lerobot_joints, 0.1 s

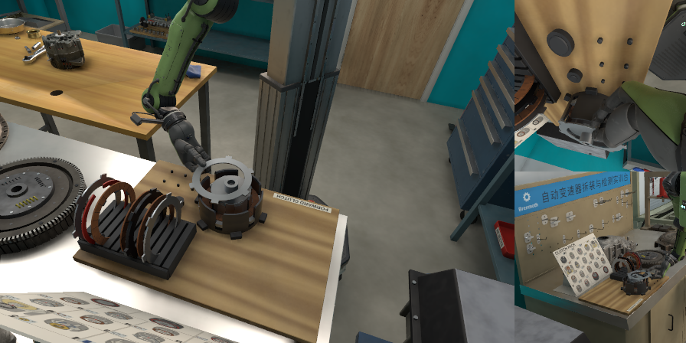R joints -39 31 29 74 -142, 64 -475 102, 99 2 15, 15 17 -97, 0, tips 15 39 124, 25 50 125, 7 52 124, -10 43 55. Torso joints 923. Base. Camera 594 -754 617, -57 49 -66, 60 80 7
{"j1.pos": -38.9, "j2.pos": 31.1, "j3.pos": 28.8, "j4.pos": 74.1, "j5.pos": -142.4, "grip.pos": 0, "thumb_x.pos": 14.8, "thumb_y.pos": 39.1, "thumb_z.pos": 124.2, "index_x.pos": 25.0, "index_y.pos": 49.7, "index_z.pos": 124.6, "middle_x.pos": 6.7, "middle_y.pos": 51.6, "middle_z.pos": 123.8, "ring_x.pos": -9.9, "ring_y.pos": 43.1, "ring_z.pos": 55.3, "t1.pos": 923.1, "forward.pos": 0.0, "left.pos": 0.0, "turn_left.pos": 0.0}

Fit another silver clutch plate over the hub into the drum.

{"j1.pos": -35.1, "j2.pos": 28.8, "j3.pos": 22.9, "j4.pos": 76.9, "j5.pos": -138.6, "grip.pos": 0, "thumb_x.pos": 21.4, "thumb_y.pos": 77.1, "thumb_z.pos": 102.2, "index_x.pos": 18.7, "index_y.pos": 34.2, "index_z.pos": 116.8, "middle_x.pos": 4.1, "middle_y.pos": 33.9, "middle_z.pos": 112.4, "ring_x.pos": -9.9, "ring_y.pos": 43.2, "ring_z.pos": 55.2, "t1.pos": 923.2, "forward.pos": 0.0, "left.pos": 0.0, "turn_left.pos": 0.0}
